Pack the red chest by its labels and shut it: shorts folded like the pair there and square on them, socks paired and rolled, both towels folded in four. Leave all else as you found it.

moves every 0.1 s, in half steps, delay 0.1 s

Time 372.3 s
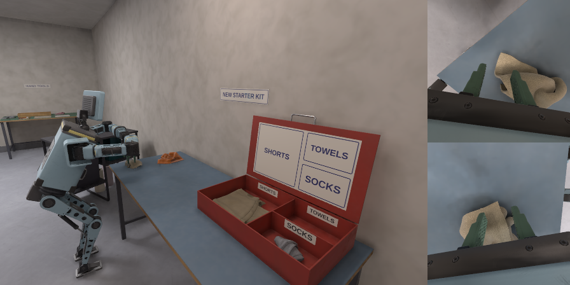C515 R316666702500600500419500442044e347611632 L290666740500600500598500479044e229600787

R500532500 L500532500
R503528497 L500528500
R503526494 L500524500e504506498
R504524493 L500524500e504504498
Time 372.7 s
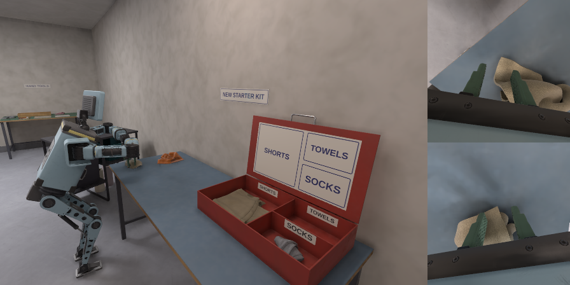C515 R316672702500600500419500442044e347615632 L290672740500600500598500479044e230603787

R507524493 L500524500
R505524494 L500524500
R503522494 L500522500
R501512496 L500512500
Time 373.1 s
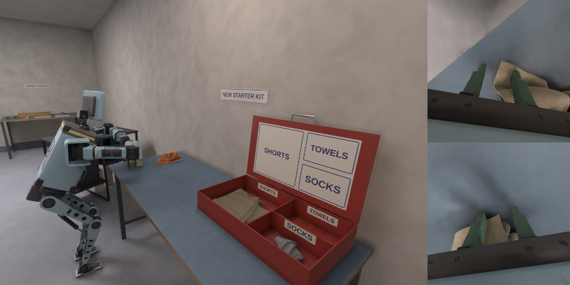C515 R317679700500600500419500442044e347618630 L290679740500600500598500479044e231605786

L500504500
R501506499 L500504500
hold
R501504499
R501492499
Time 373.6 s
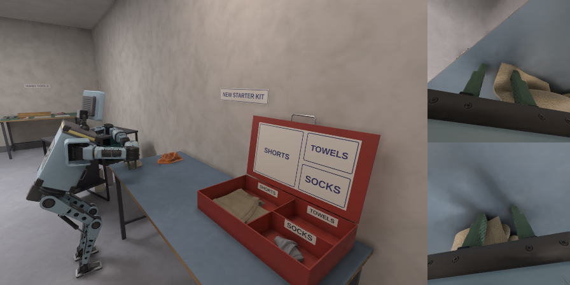C515 R318680700501600501419501442044e347619630 L290680740501600500598499479044e231606786

R501480499e501482501
R500470500
R497470503
R496484507
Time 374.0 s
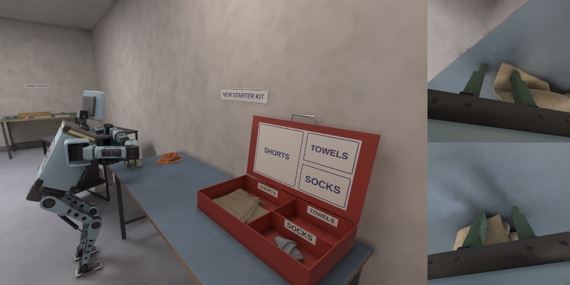C515 R318676700500600500419500442044e348616630 L290680740501600500598499479044e231606787

R493498513
R491504513
R491506513
R495512509
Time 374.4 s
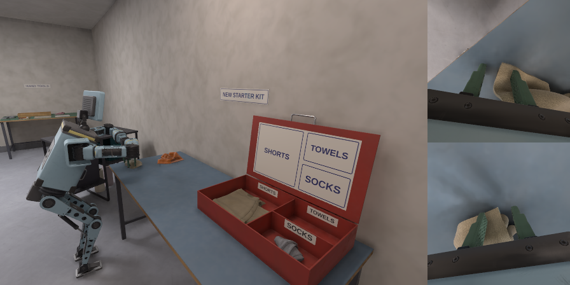C515 R316674702500600500419500442044e347615632 L290680740501600500598499479044e231606787

R499516501
R501518499
R503518500
R500518500
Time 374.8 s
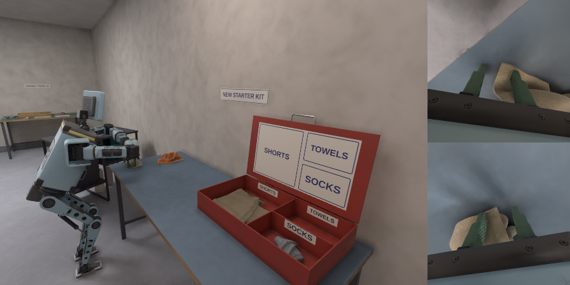C515 R315677703500600500419500442044e346617633 L290680740501600500598499479044e231606787

R501516499
R504512493
R509512487
R512512481
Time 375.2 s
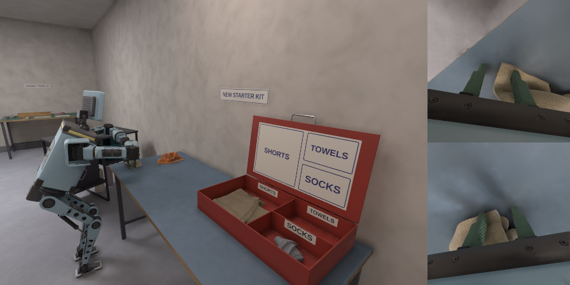C515 R316679703501600501419501442044e347618633 L290680740501600500598499479044e231606787

R513510480 L500504500500500503500
R513510480
R512510481
R508510486
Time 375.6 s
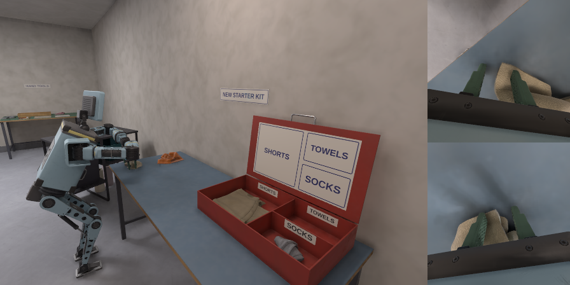C515 R318679700501600501419502442044e348618629 L290680740500600500598500479044e231606786

hold
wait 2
R501506496
R501502496
R501498499497502503500
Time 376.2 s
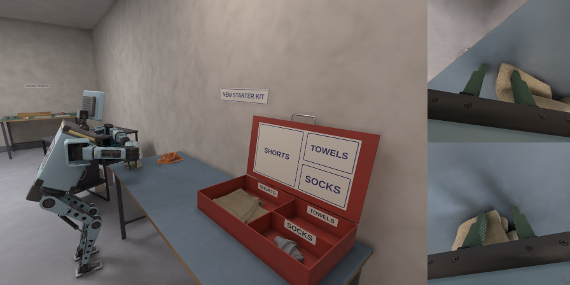C515 R319679698501600501419502442044e348618627 L290680740500600500598500479044e231606786

R501494499497500503500
R503496497499486501500e500488500
R504498498500474500500
R506500497500470500500
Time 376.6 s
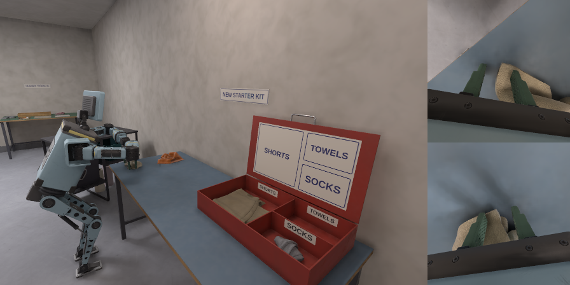C515 R319678698500600500421500438044e348617627 L290680740500600500598500479044e231606786

R505502494500468500500
R504500496500468500500
R506500497499468501500
R506500497499468501500
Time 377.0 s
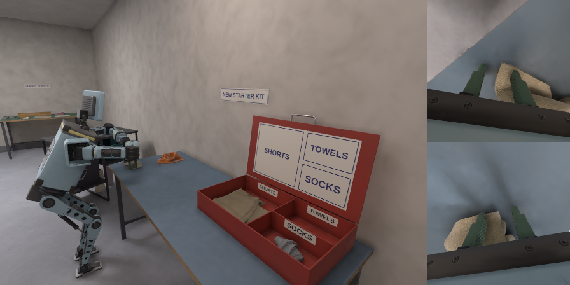C515 R320678697500600501438500421044e348616626 L290680740500600500598500479044e231606786

R506500497500468500500
R506500497500468500500
R506502497500472500500
R503506497500484500500
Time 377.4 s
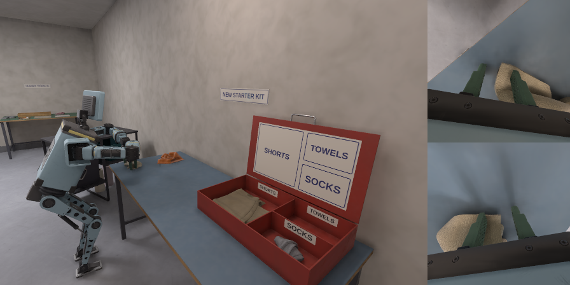C515 R321678696500600500459500409044e349616625 L290680740500600500598500479044e231606786

R500510500500494500500
R500510500
R500510500
R500510500
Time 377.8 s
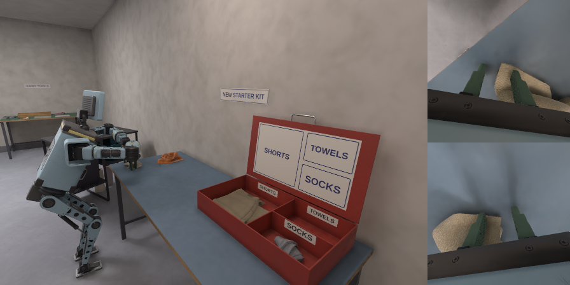C515 R322679696500600500467500406044e349617624 L290680740500600500598500479044e231606786

hold
hold
R501508501497500500495 L503504500499500501495
R502508504497500500489 L506504500499500501488
R503508506 L506504500
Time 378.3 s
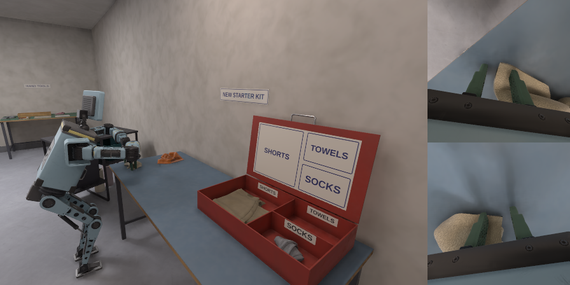C515 R322679697500600501467501406033e349617625 L291680740500600500598500479033e231606786

R503508506499500501494 L506502497500500500494
R503508508 L507504498
R502508507497502500493 L507504498501500501494
R503508506e499494510 L507502498
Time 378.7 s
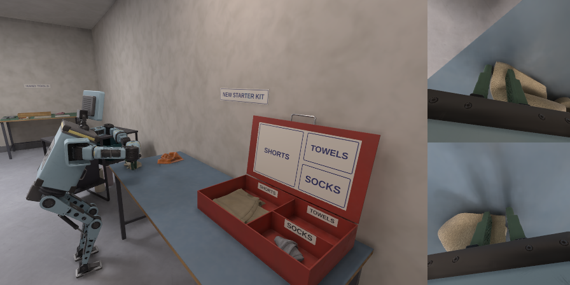C515 R323679698500600501467501406020e348617626 L292680740501600500598499480021e232606786

R503506506499500499494 L507502498499500501493
R505506507 L508504500
R503506508499502501493 L508504500500500500493
R505506510499502501493 L510502498500500500493
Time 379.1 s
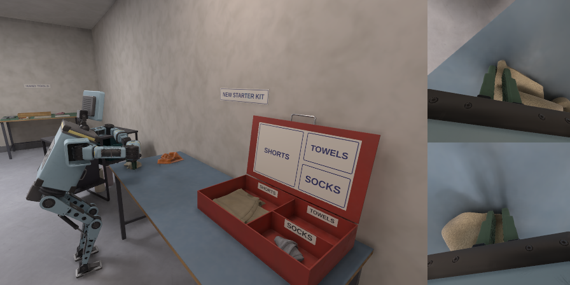C515 R323679699500600500467500406013e348616627 L293680739500600500598500480013e234606785

R505506510 L511504497
R503506508 L510504498
hold
hold
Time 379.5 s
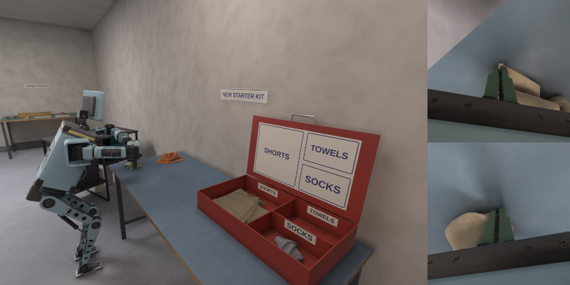C515 R323679701500600500467500406004e348616629 L295680739500600500598500480004e235607784

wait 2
R504488501503510503500 L500484503497488500500
R506470500504520504500 L500464506494478497500
R504458498506524503500 L500454506493474496500
R501454499506524505495 L499454507493474496500e478476509
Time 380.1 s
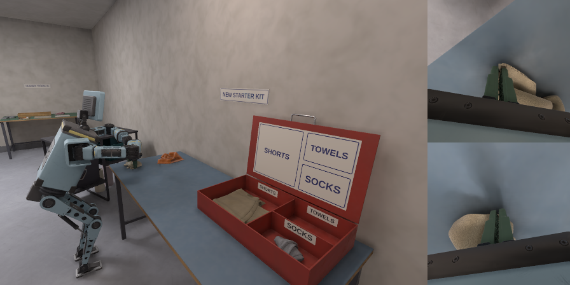C515 R324676701498600502460501408003e348615627 L296676740501600498599499488004e234605785

R503456497506522505500 L499454507494476497500
R504456498506522505500 L500456506494476497500
R506458500506520505500 L503456506494474497500
R509454502507518504500 L505454507494472497500
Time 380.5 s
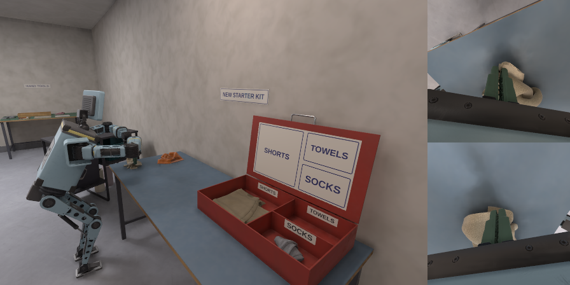C515 R325667700496600506446503416002e349611623 L295667741504600494600496505004e229601787

R509456502509518505500 L506456508496472496500
R507456501509518505500 L506456508496474496500
R509456502509518505500 L506456508496474496500e485476502
R509454502509518505500e502480480 L506456508496474496500
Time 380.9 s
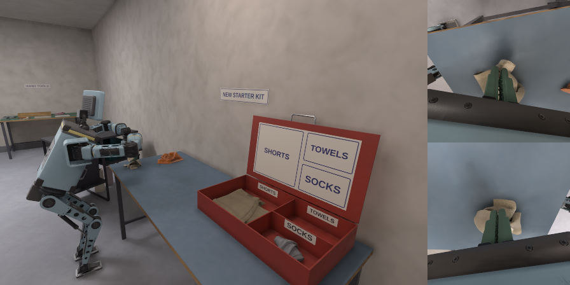C515 R327656701493599514433506426002e350608619 L297656743509599491596493528004e226597788

R509456502509518502500 L505456507497474497500
R509454502509518502500 L505454507496474496500
R508456500509518505500 L506456508496474496500
R509458502509516505500 L507458507496474496500
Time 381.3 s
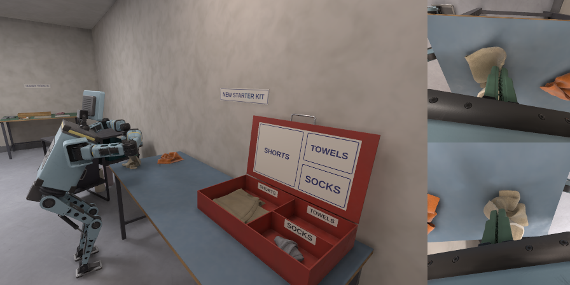C515 R328647701492598521425508435002e350604616 L298647744513599491589492545004e223592788

R504476501 L504474504
L500492503500496500500
R500500500500502500500
hold
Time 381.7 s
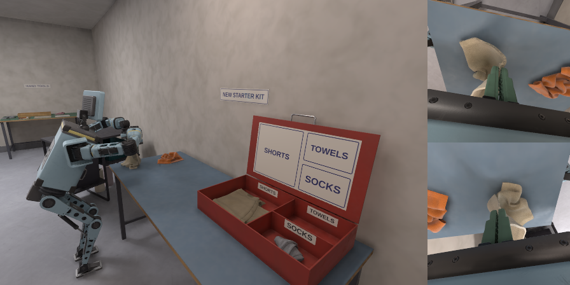C515 R330640701492596526419509442002e350603614 L299640745517598491582491557004e222590788

hold
hold
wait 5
R504474501503500497500 L503476503501500496500
R508448500505500494500 L504450504504500493500
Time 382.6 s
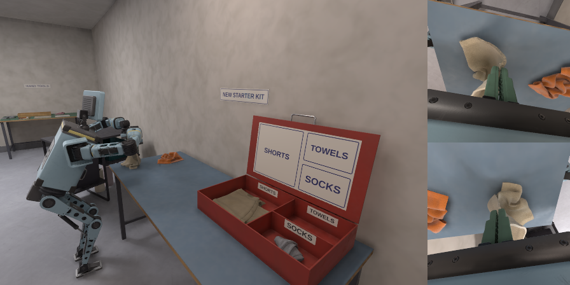C515 R330640701492596526419509442002e350603614 L299640745517598491582491557004e222590788

R508438500508500494500e497468492 L504438504507498493500e494466492
R508442500508500494500e497468492 L506440503507500493500e495466490
R510440501507500493500 L507440504505500491500e495470490
R510440501507500493500 L506440505505500491500e494474492
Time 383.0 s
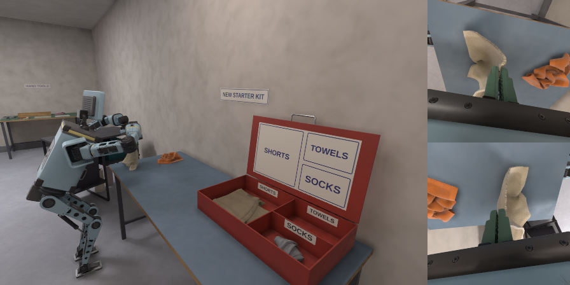C515 R332628701496595531419515443002e349597613 L300628746522597495581484557004e220584786

R508440500508498494500 L505440507505500491500e494474492
R508440500508498494500 L506440505505500491500e495474490
R510442501507500493500 L507440504505500491500e497474489
R510440501508500491500 L506440505505500494500
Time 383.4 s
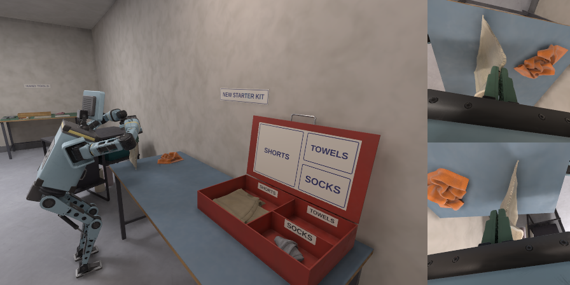C515 R334614701501593536421523443002e348591612 L301614748529596499579477556004e219578785

R507440501510500493500 L506440505507500493500
R508444500508500494500 L504444504505500491500
R506466500 L503466503
L501490501501500499500
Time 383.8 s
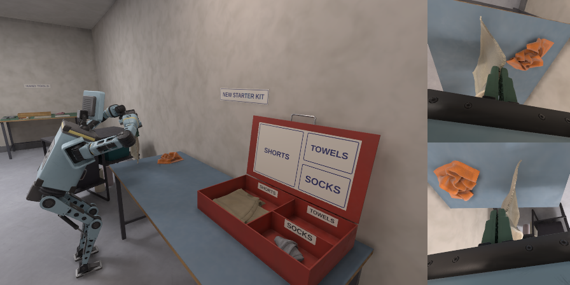C515 R335603701505591541422529445002e347586611 L302603748534594503578471555004e219573782

hold
hold
hold
hold
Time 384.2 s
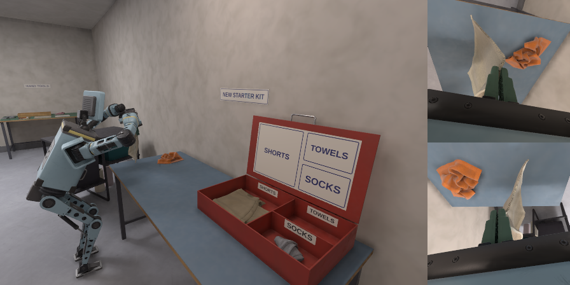C515 R336600701506590542422531445002e346585612 L302600749535594504578469555004e219573782

hold
hold
hold
hold
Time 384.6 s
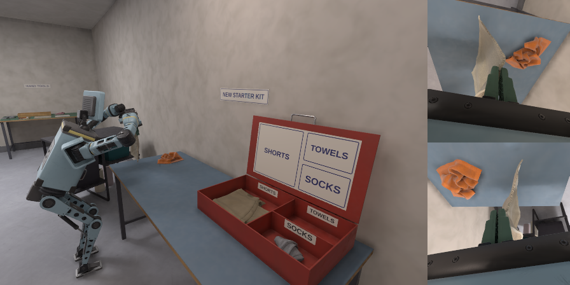C515 R336600701506590542422531445002e346585612 L302600749535594504578469555004e219573782

hold
hold
hold
hold
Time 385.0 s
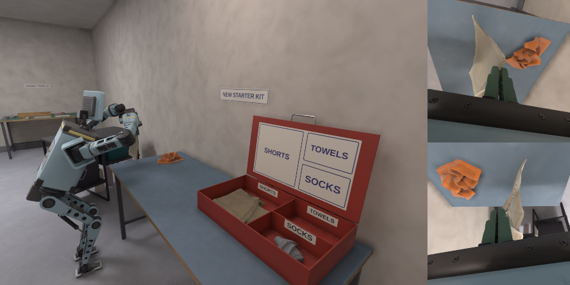C515 R336600701506590542422531445002e346585612 L302600749535594504578469555004e219573782

hold
hold
hold
hold
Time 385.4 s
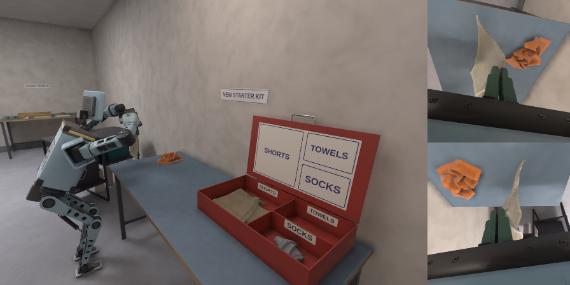C515 R336600701506590542422531445002e346585612 L302600749535594504578469555004e219573782

hold
hold
hold
hold
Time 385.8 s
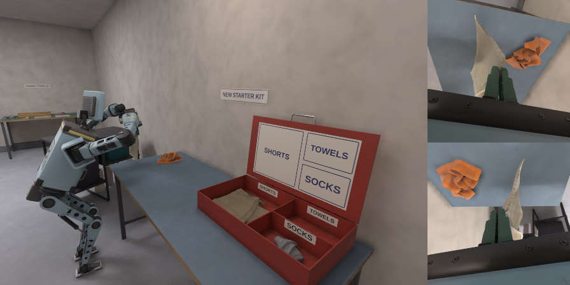C515 R336600701506590542422531445002e346585612 L302600749535594504578469555004e219573782

hold
hold
hold
hold
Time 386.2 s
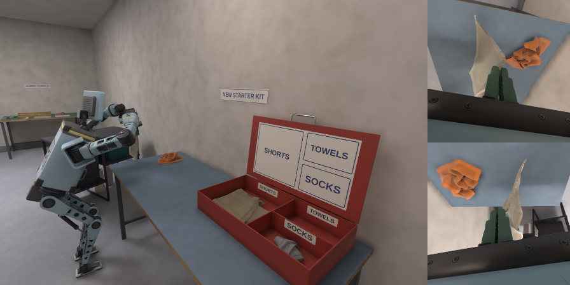C515 R336600701506590542422531445002e346585612 L302600749535594504578469555004e219573782

hold
hold
hold
hold
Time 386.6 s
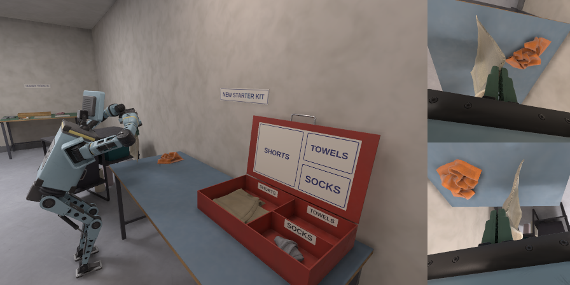C515 R336600701506590542422531445002e346585612 L302600749535594504578469555004e219573782

hold
hold
hold
hold
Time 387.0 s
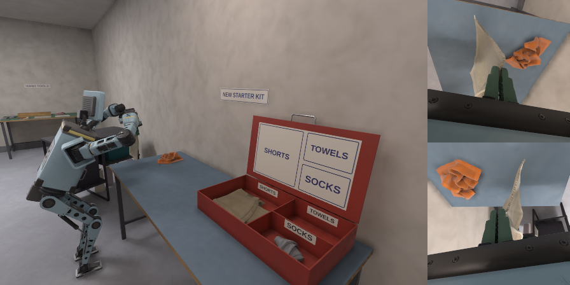C515 R336600701506590542422531445002e346585612 L302600749535594504578469555004e219573782

hold
hold
hold
hold
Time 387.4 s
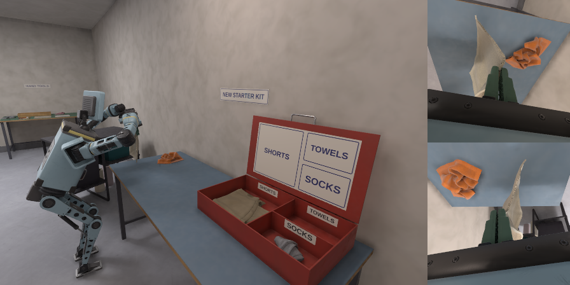C515 R336600701506590542422531445002e346585612 L302600749535594504578469555004e219573782

hold
hold
hold
hold
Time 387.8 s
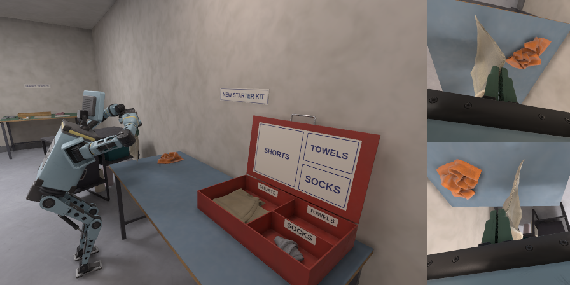C515 R336600701506590542422531445002e346585612 L302600749535594504578469555004e219573782

hold
hold
hold
R484510485497500500500 L481510488500500503500
R466522472494500503500 L462522476497500506500
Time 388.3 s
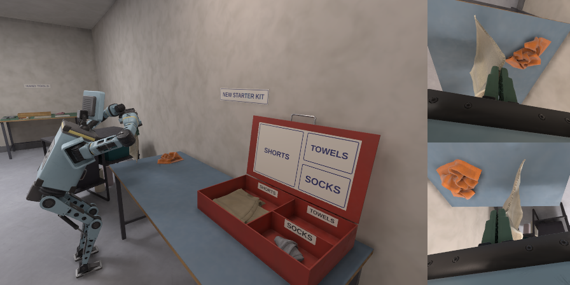C515 R335600701506591542422530445002e346585612 L302600748535594504578469555004e219573782

R460526466496502504500e500502476 L455526472497498506500e479500508
R460526466495502506500 L456526473499498507500e480498506
R460524466493500505500 L456524473498500509500e485500505
R462526468493500505500 L456526473498500509500
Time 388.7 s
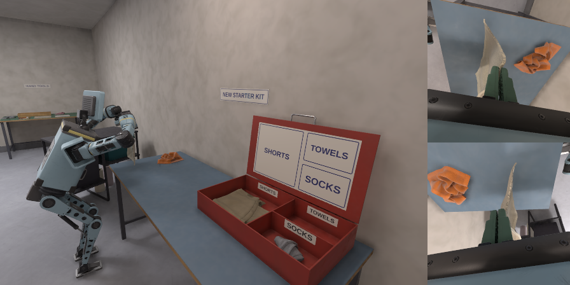C515 R327606694503592538421526444002e347586607 L292606742530595503579474556004e215573783

R462526468493500505500 L456526473498500509500
R465526470493500505500 L462524476497500506500
R487524488496500504500 L484524491497500506500
R509524505497500506500 L507526504496500507500
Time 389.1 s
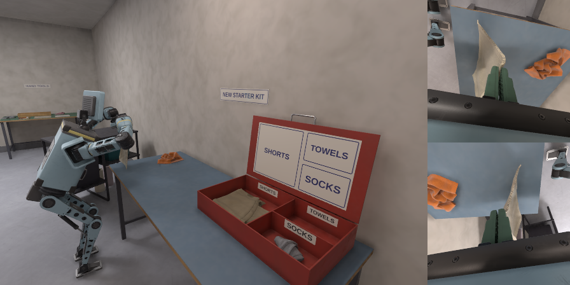C515 R319612687501594534420521443002e347588604 L284611737525597501580479556004e212574785

R519528512496500507500 L520528513495500506500
R520528513496500504500 L520526513496500504500
R519526515496500504500 L518526513497500506500
R518524513496500504500 L519526512497500506500
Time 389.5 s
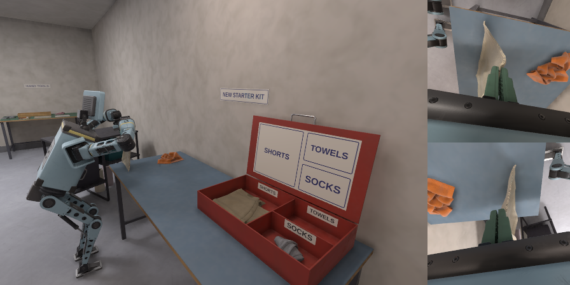C515 R323618690497595531420516443002e348592605 L288617739521598498581484557004e215578786

R522524515 L522526515e511508500
R525524517499500504500 L525524517497500503500
R525524517499500504500 L525522517497500503500
R525524517497500503500e502508510 L525524517497500503500
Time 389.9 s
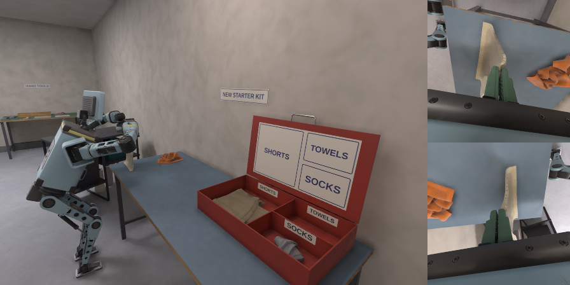C515 R327622693494595529419512442002e349595607 L292622743518598496581487557004e218580786

R525524517497500503500e502508510 L525524517497500503500
R523524516497502503500e502510510 L525524517497500503500
R523526516497500503500 L525524517497500503500
R525522517499500504500 L525524517499500504500
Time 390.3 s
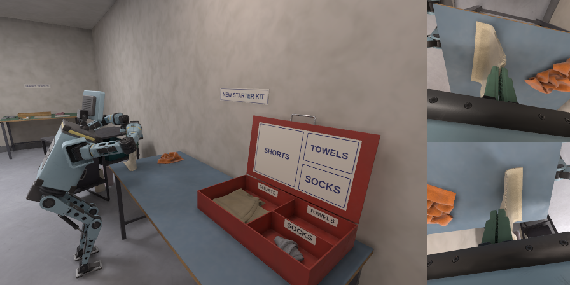C515 R333629697491596527419509442002e349597609 L298629747515599493581491557004e221583786

R525522517499500504500 L525524517499500504500
R525524517497500503500 L523524516497500503500
R525524517497500503500 L523524516497500503500
R525524517497500503500 L525524517497500503500
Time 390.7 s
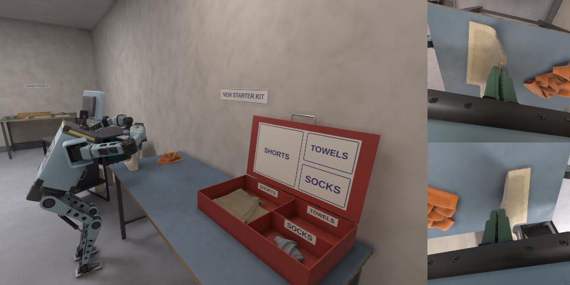C515 R339634701488596525419505442002e350601613 L303634751512599492582495557004e225587785

R525526517 L526526519
R526526519499500501500 L528526517499500501500e520510494
R526524519 L528526517e518504492
R526526519 L526524519e520512494
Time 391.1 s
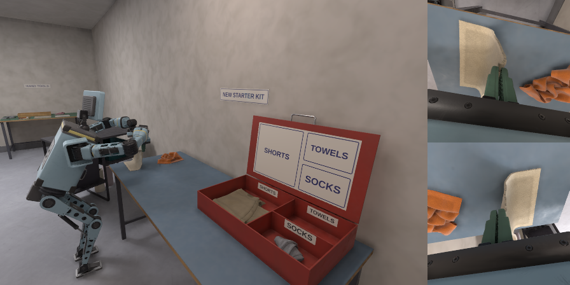C515 R344640705486596524419503442002e350603617 L309640755510599490582497557004e230590784

R526526519499500501500 L526526519500500500500e520514494
R526526519 L525526517e520516494
R526524519 L526524519499500501500e521516492
R525526517 L526526519
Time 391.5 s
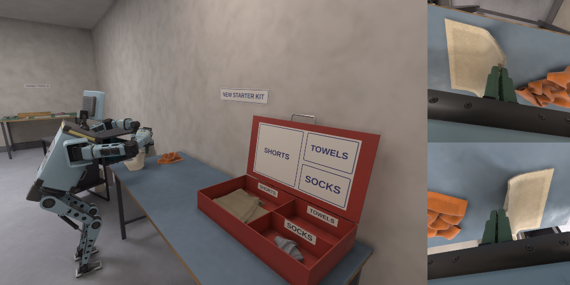C515 R350646709485596523419502442002e349606621 L315645759510599490582498557004e234593783

R526524519499502501500 L526526519
R526526519e495506523 L528526517
R526526519e495504520 L526526519499498501500
R523524516501500501500 L523524516
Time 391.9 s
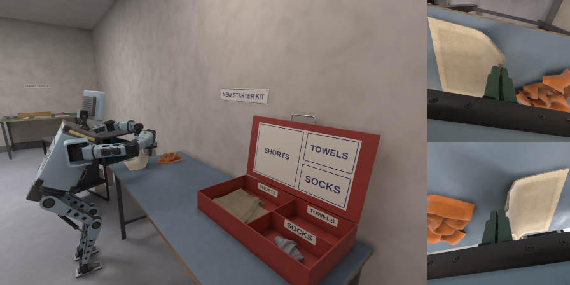C515 R355650713485596522418500442002e349608626 L320650762509599489582499557004e239597781

R515516511 L515516511
R504504504
hold
hold
